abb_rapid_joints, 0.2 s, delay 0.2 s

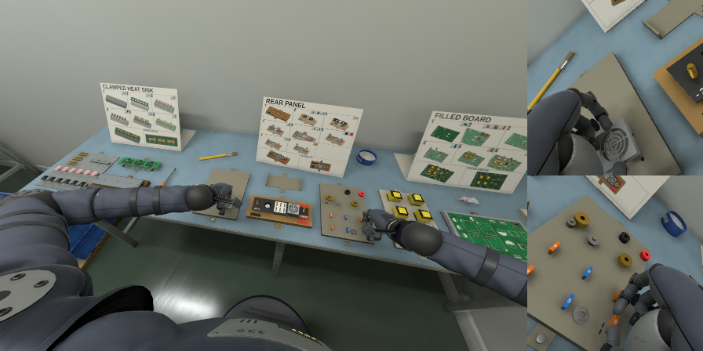R joints 50 72 -83 123 25 -51 70, 449 -285 837, 0 0 -100, 100 6 0, 6, tips 18 32 107, 19 60 108, 7 44 65, -10 42 57, -22 41 52. L joints 51 61 -84 123 21 -65 78, 457 227 835, 0 0 -100, -100 -1 0, 24, tips 16 -20 107, 17 -73 108, 6 -45 63, -10 -42 57, -22 -42 52. Torso joints 719. Base. Camera 126 16 1427, 64 13 -76, 19 -98 0
T_ROB_R: MoveAbsJ [49.5,72.0,-82.9,122.6,24.9,-51.5,69.7], vmax, fine, tool0;
T_ROB_R: g_MoveTo 5.6;
T_ROB_R: Set_thumb [17.7,31.8,106.6];
T_ROB_R: Set_index [18.5,60.4,108.3];
T_ROB_R: Set_middle [6.6,44.3,64.5];
T_ROB_R: Set_ring [-9.7,42.4,57.3];
T_ROB_R: Set_little [-21.6,40.7,52.2];
T_ROB_L: MoveAbsJ [51.0,61.0,-83.9,123.1,21.4,-65.1,77.7], vmax, fine, tool0;
T_ROB_L: g_MoveTo 23.5;
T_ROB_L: Set_thumb [16.2,-20.2,106.5];
T_ROB_L: Set_index [17.0,-72.9,107.7];
T_ROB_L: Set_middle [6.3,-44.6,63.1];
T_ROB_L: Set_ring [-9.7,-41.7,57.4];
T_ROB_L: Set_little [-21.9,-41.7,51.7];
Set_torso [719.0];
Set_base [0.0,0.0,0.0];

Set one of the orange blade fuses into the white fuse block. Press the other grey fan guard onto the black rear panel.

T_ROB_R: MoveAbsJ [49.6,72.2,-82.9,122.7,25.0,-51.5,69.6], vmax, fine, tool0;
T_ROB_R: g_MoveTo 0.0;
T_ROB_R: Set_thumb [17.6,34.7,104.8];
T_ROB_R: Set_index [19.3,55.6,105.9];
T_ROB_R: Set_middle [6.6,44.5,65.2];
T_ROB_R: Set_ring [-9.7,42.6,57.1];
T_ROB_R: Set_little [-21.3,40.7,52.2];
T_ROB_L: MoveAbsJ [55.5,47.7,-83.3,122.8,23.8,-78.5,80.6], vmax, fine, tool0;
T_ROB_L: g_MoveTo 8.5;
T_ROB_L: Set_thumb [16.5,-23.1,105.7];
T_ROB_L: Set_index [17.5,-69.0,106.7];
T_ROB_L: Set_middle [6.3,-44.6,63.0];
T_ROB_L: Set_ring [-9.7,-42.4,56.7];
T_ROB_L: Set_little [-21.6,-41.7,51.6];
Set_torso [717.9];
